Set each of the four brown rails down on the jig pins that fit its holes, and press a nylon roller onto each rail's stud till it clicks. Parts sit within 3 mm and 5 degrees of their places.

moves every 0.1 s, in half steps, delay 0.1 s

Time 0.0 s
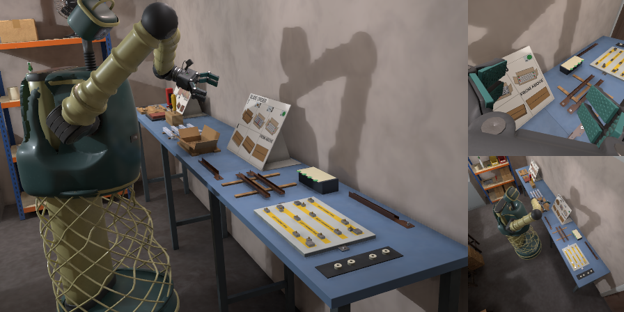C517 R473570728588540475460536416112e441499633

hold
B500500497
B500500490
B500500481
B500500471
B500500461
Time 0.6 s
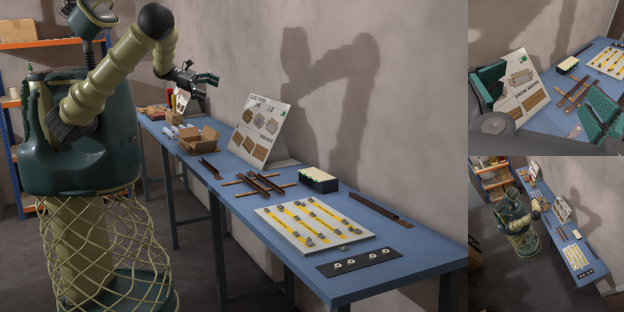C517 R473570719586540469454536419112e436499628

R499500498 B500500453
B500500445
R499500498 B500500438
B500500432
R499498498 B500500428
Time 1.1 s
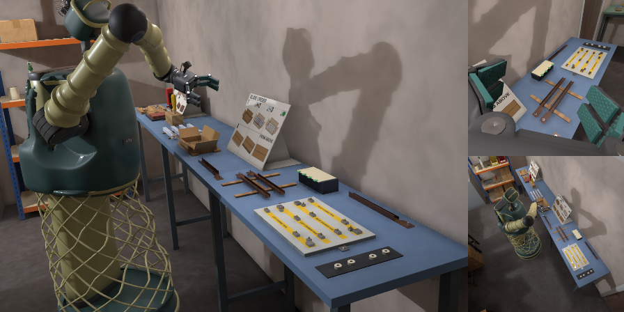C517 R469570689577540450436536432112e414499610

B500500424
B500500422
R500500500 B500500421
B500500420
B500500422
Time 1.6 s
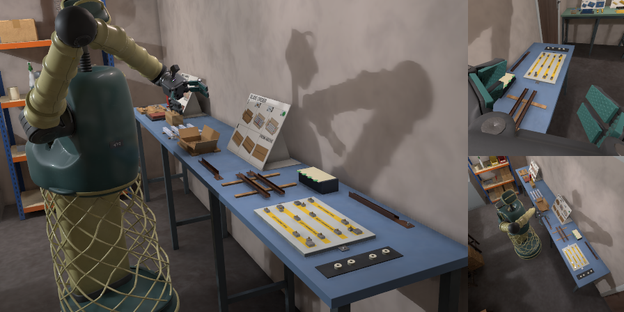C517 R454570652558540429419536454112e378499593

B500500425
B500500429
B500500434
B500500439
R501500502 B500500446
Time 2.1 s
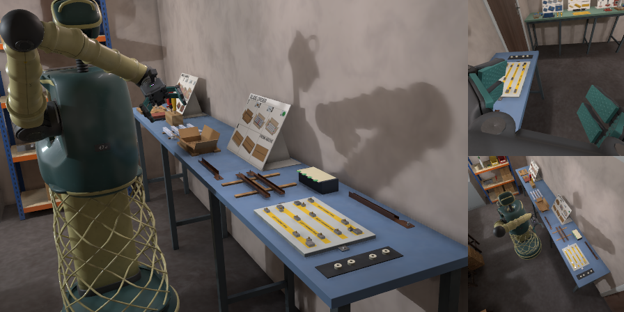C517 R436570628540540418410536474112e344499588

B500500455
B500500464
R501500502 B500500472
R501500502 B500500482
B500500492
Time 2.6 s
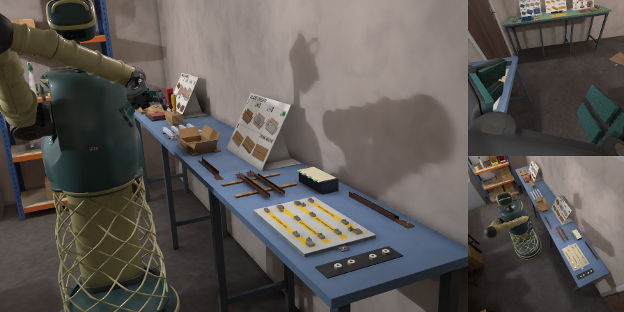C517 R423570617529540413408536485112e327499589

R504500502 B504500498
B512500501
B522500501
B532500501
B541500501
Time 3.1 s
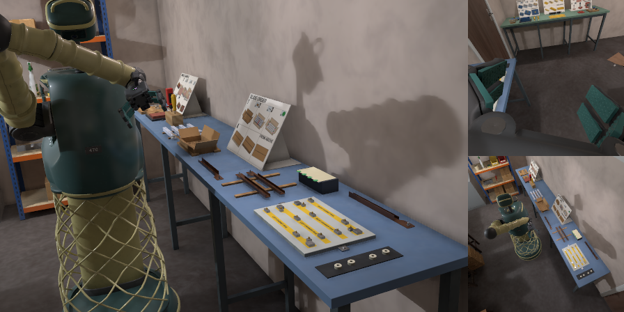C517 R427570606529540413408536486112e331499581

B548500501
B555500501
B561500501
B564500501
B567500501
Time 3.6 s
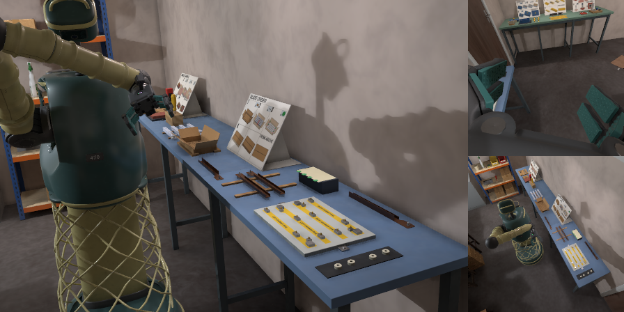C517 R438570576529540413408536485112e341499551

B568500501
B567500501
B563500501
B559500501
B554500501
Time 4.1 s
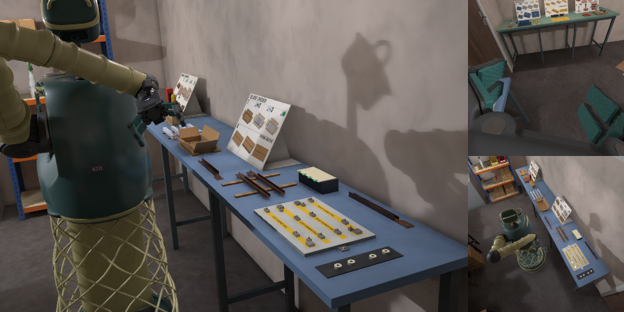C517 R448570546530540413408536485112e353499518

B547500500
B539500500
B530500500
B520500500
B510500500
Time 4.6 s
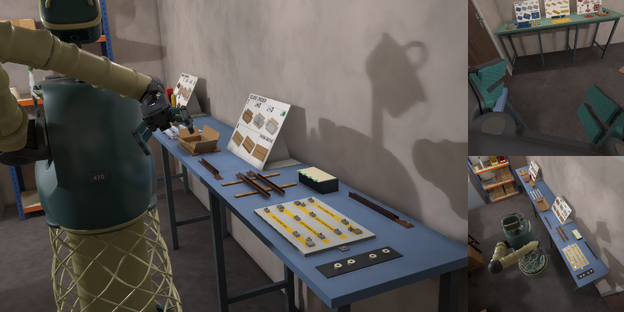C517 R455570527530541414408536485112e359499499

B503500503
B500500508
B499500515
B499500523
B499500531
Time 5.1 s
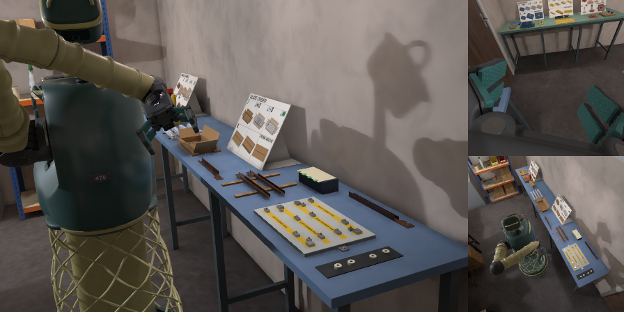C517 R459570531534540415409536481112e365499498

B499500538
R502500503 B500500544
B500500550
B500500556
B500500561
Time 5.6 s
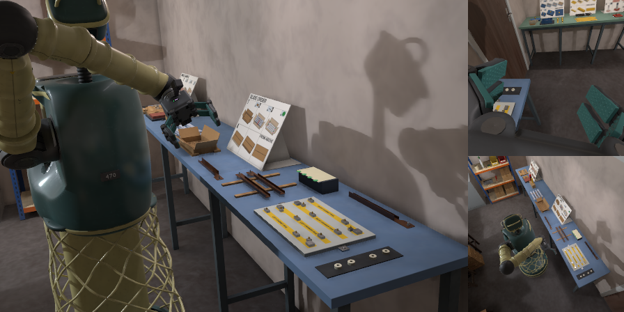C517 R477570550550540423414536463112e389499499

B500500566
B500500571
R501500502 B500500575
B500500578
B500500579
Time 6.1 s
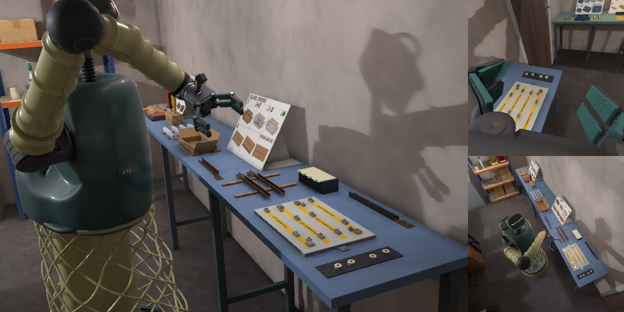C517 R495570583569540440428536441112e423499508

B500500581
B500500582
B500500583
B500500583
B500500582
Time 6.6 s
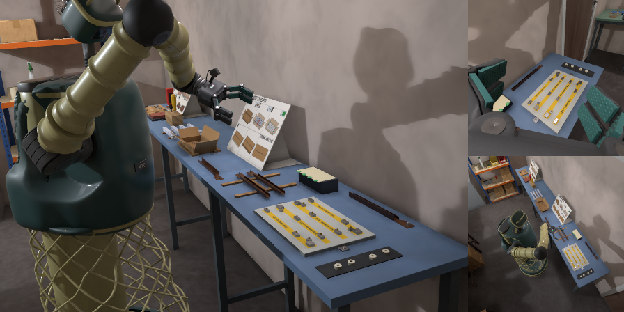C517 R503570623584540465450536421112e458499530

B500500579
B500500577
B500500574
B500500570
B500500566
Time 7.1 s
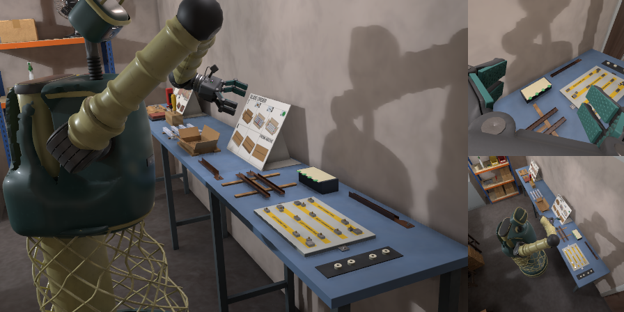C517 R500570660591540490474536410112e483499558

B500500562
B500500556
B500500550
B500500544
B500500537
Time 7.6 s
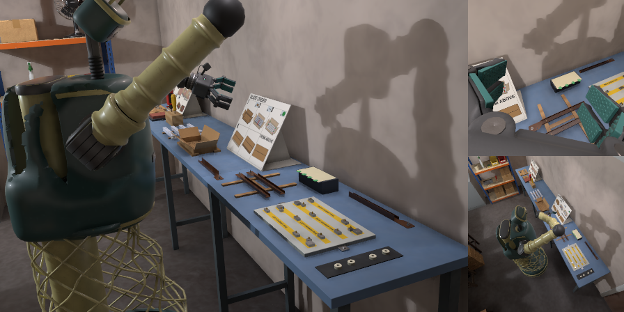C517 R492570682591540507491536407112e495499583

R502498499 B500500530
B500500523
R501500497 B500500516
B500500509
hold
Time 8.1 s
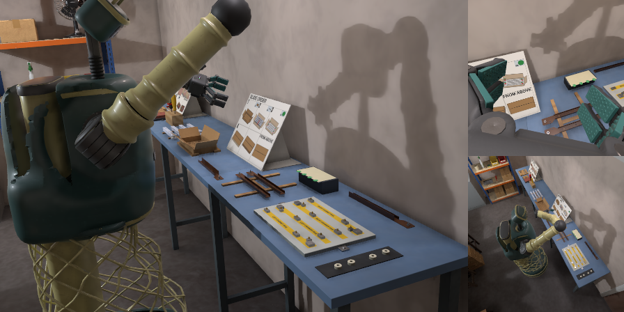C517 R488570691590540514498536407112e499499592

hold
hold
R490526517498488504460e495494506
R479556534494472509460e507510507
R476572543489452515460e533538485
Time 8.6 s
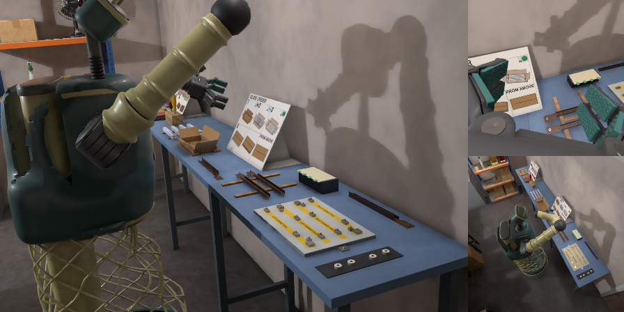C517 R485578696586545525510533406078e499499593

R476578546485436520460
R479574544480426521475
R477568545478422520500
R477562547475420517500
R477560547473420514500
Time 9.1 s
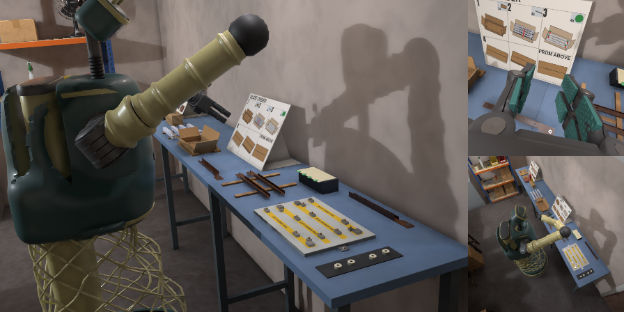C517 R480595707550564557560521423044e512516579

R476556543475424510500
R475550541477430506500
R476548539477434501500
R476546536477438499500
R473548535479440498500e503512547
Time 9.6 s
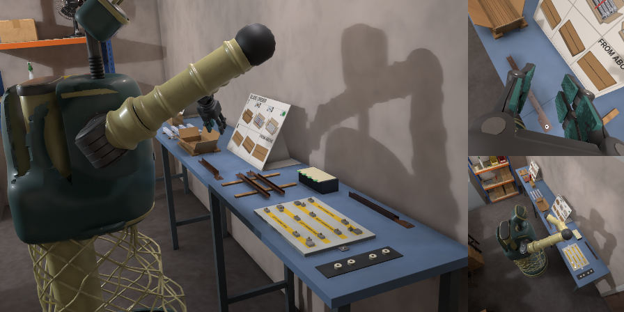C517 R473609718509580559595511471044e514519582

R470554538478440496500e512534560
R467560540477438491500e517550574
R464572539480438489500
R463588535482440488500
R474588525488454489500
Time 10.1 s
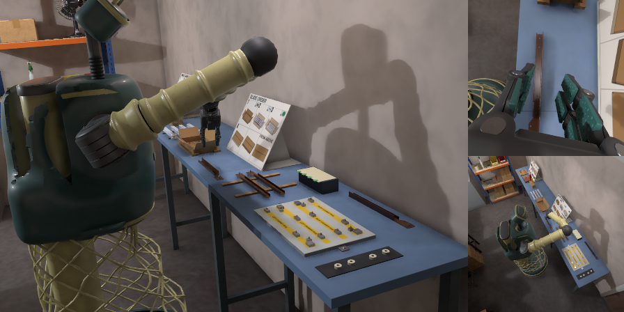C517 R464628728487591540597502526044e518533602

R485572513493476493500
R492546503498492497500
R500518500
hold
R500500500500500500500
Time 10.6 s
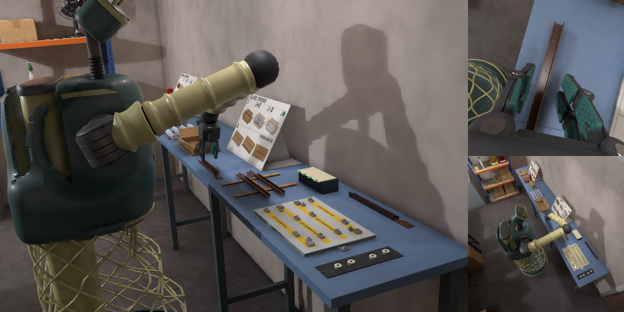C517 R462639730486592536593500537044e518540609

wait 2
R497524502
R495548503
R495550503
R500538500
R499520498
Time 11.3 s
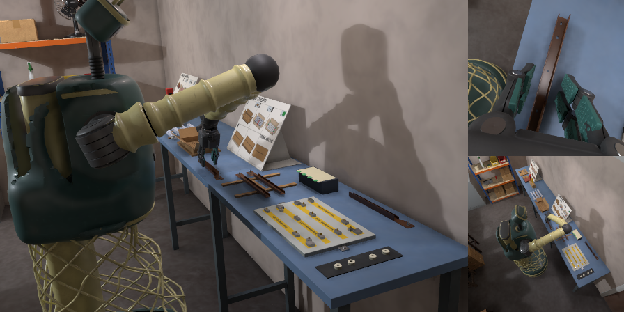C517 R461648731486592536593500537044e519544612

hold
R500502500
R500500500500500500460
R500500500500500500460
R500500500500500500460
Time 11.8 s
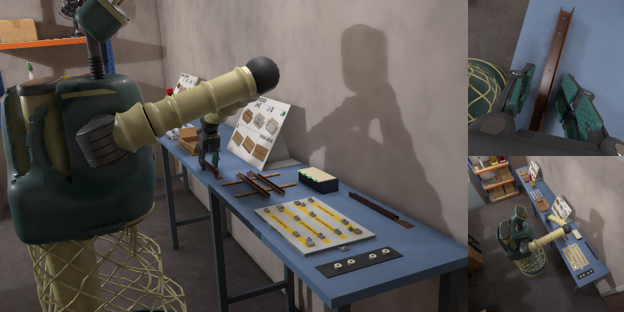C517 R461650731486592536593500537034e519545613

R500500500500500500476
hold
hold
R500470500
R499438498
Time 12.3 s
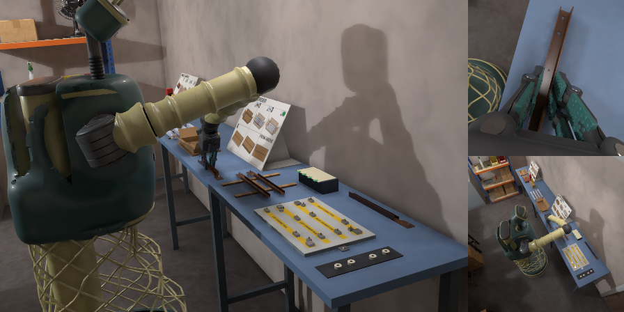C517 R461648731486592536593500537019e519544612

R502416489500502500500
R510414472500506500500
R521434442500514500500
R532460412500524500500
R538480393501536502500
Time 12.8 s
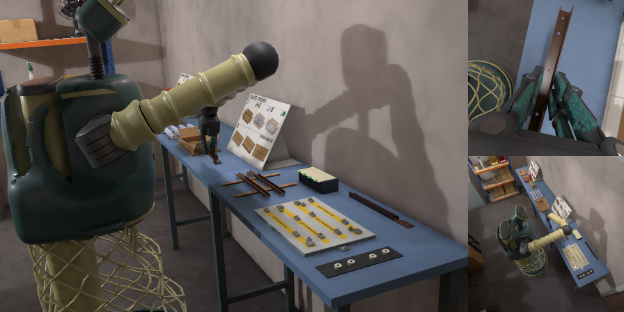C517 R467629715492592538597500522019e517530595

R543492386498546501500
R544496385498552501500
R547498388497556499500
R549498391497560499500e481470409
R552498396498564501500
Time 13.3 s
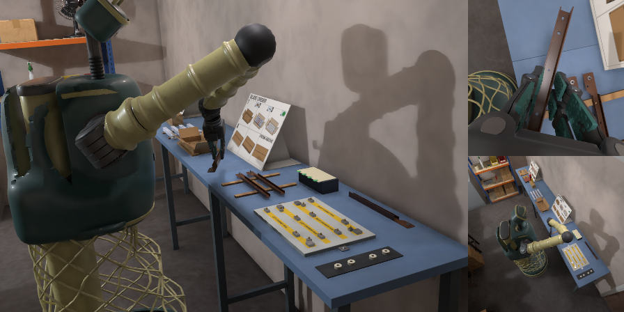C517 R478628687509592538597500476019e513518566

R556500398498568501500
R558500402499568498500
R559500406499568498500
R560502408497570499500
R564502410497570499500e484500445
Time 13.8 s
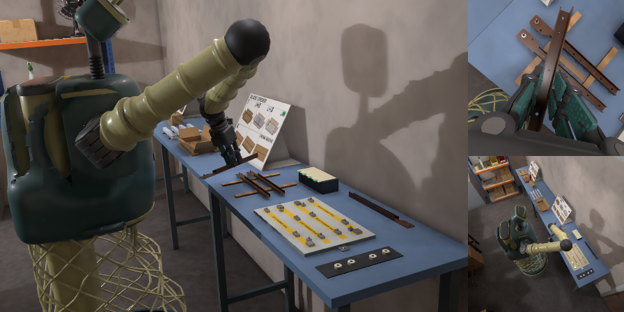C517 R494628660529592526564501423019e507516545

R565500411497570499500e485504447
R568500412497572499500
R566500413497572499500
R566502413497570499500
R566502413499570498500
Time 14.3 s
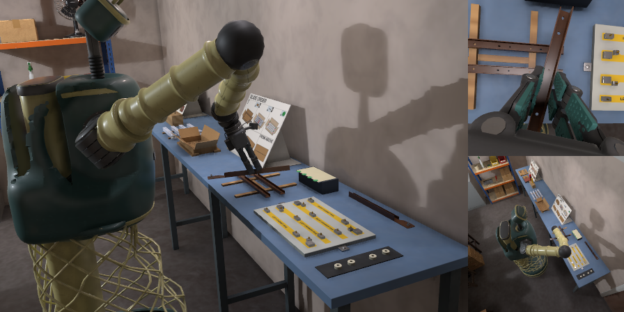C517 R514628633538592499496501400019e502517530

R567500410499570498500
R566500409497568499500
R566500409498566501500e483514458
R567500407498566501500e484518455
R571502405497564499500e485518457
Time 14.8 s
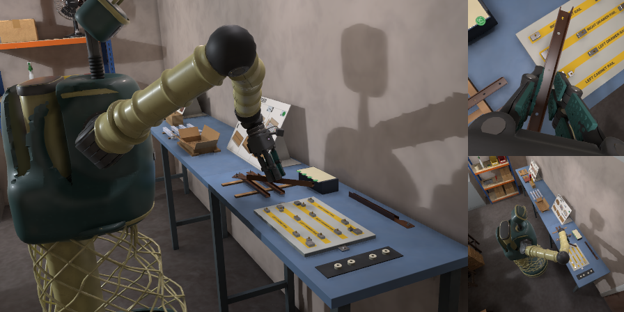C517 R532628608530593477437501422019e497520517

R572502404497560499500
R571502402497554499500
R572502400499548498500
R572504404499540498500
R566512413497530499500
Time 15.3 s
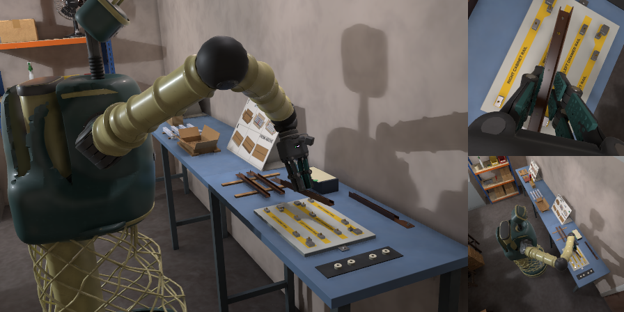C517 R549629584517593466411500455019e492525504

R550534439497518499500e504530481
R533552463499510498500
R516552481
R504540495
R499520503
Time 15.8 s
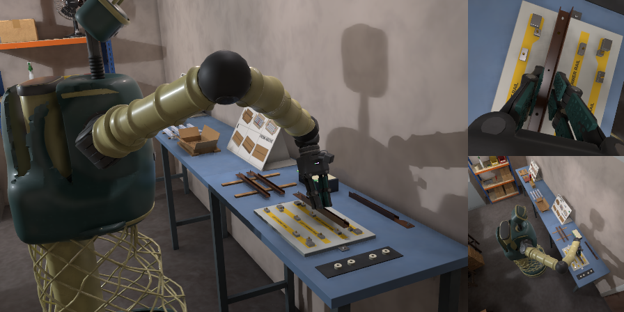C517 R557641574514592464407500464019e494532502

R499506503
hold
hold
hold
R497502499
R494506499
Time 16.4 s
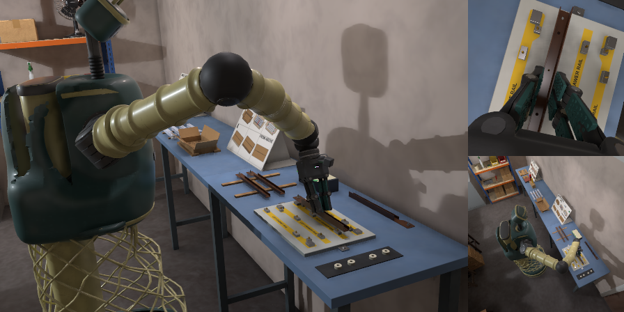C517 R557642574514592464407500463019e494533502

R494508499
R497510499
R498510501
R500510500
R500510500
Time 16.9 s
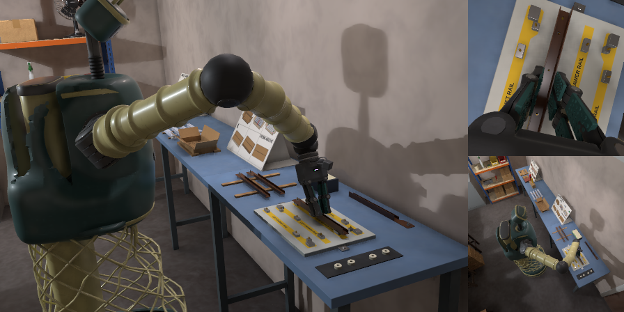C517 R556645574514592464407500463019e495534503

hold
R500504500
hold
R500500500
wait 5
R501500502500500500515
R499494503500500500525
